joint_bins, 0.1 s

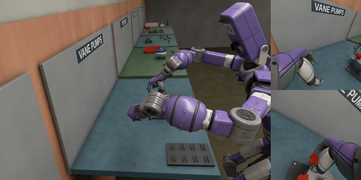R joints 128 20 -89 93 -119 82 -105, 595 10 146, 1 0 -100, 100 0 1, 34, tips 15 23 124, 24 72 126, 6 71 125, -10 42 56. L joints 125 73 -85 79 -60 60 -172, 576 347 192, -5 -57 -82, -100 9 0, 53, tips 15 -13 124, 24 -81 126, 6 -81 125, -10 -40 66. Torso joints 371. Base. Camera 326 1105 698, 31 -85 -42, -95 -31 -6

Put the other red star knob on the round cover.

129 145 131 137 135 122 111 50 128 128 128 128 128 128 128 128 128 128 128 128 128 128 128 128 128 128 128 140 128 128 128 128 128 128 128 128 128 128 128 128 128 128 128 128
